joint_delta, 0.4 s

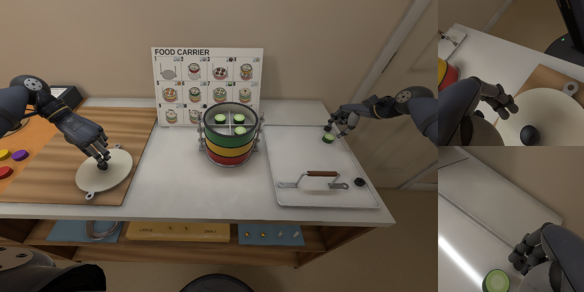R joints 76 43 -74 56 98 -55 -12, 704 -302 923, -8 20 -98, 93 36 0, 28, tips 15 17 124, 15 76 125, 7 43 74, -10 40 66, -21 39 60. L joints 27 79 -22 86 117 -101 -96, 392 464 943, 0 0 -100, 21 98 0, 43, tips 15 -18 124, 24 -76 125, 6 -76 125, -10 -40 66, -21 -39 60. Torso joints 671. Base. Head 12 48. Camera 127 16 1381, 66 14 -74, 21 -98 0

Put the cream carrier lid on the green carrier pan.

R486495503493498511493505t500497500i500504500m500500500r500500500l500500499 L501499500500500500500501t500500500i500500500m500500500r500500500l501500499 B500500500
